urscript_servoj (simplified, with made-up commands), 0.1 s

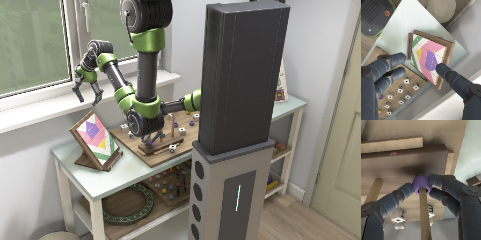R joints -47 16 51 -42 -82 -36, 471 58 73, 32 9 -94, -22 97 2, 19, tips 0 -18 144, 12 18 146, -12 19 146. L joints 12 -3 128 -22 -90 -151, 442 339 361, 0 0 -100, 67 74 0, 43, tips 0 31 145, 12 -30 146, -12 -30 146. Torso joints 816. Base. Camera -974 640 1075, 77 -40 -49, -44 -90 3
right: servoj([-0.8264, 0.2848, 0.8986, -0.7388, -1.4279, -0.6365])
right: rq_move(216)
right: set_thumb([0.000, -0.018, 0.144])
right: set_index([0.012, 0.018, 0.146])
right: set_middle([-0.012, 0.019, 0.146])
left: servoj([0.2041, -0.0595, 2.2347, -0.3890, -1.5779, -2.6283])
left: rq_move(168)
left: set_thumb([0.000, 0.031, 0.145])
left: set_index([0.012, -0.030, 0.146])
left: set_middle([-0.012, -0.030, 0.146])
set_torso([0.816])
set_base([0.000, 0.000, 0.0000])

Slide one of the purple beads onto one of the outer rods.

right: servoj([-0.8256, 0.3004, 0.8463, -0.7424, -1.4003, -0.6122])
right: rq_move(246)
right: set_thumb([0.000, 0.000, 0.137])
right: set_index([0.012, 0.001, 0.139])
right: set_middle([-0.012, 0.001, 0.139])
left: rq_move(167)
left: set_thumb([0.000, 0.031, 0.146])
left: set_index([0.012, -0.029, 0.147])
left: set_middle([-0.012, -0.029, 0.147])
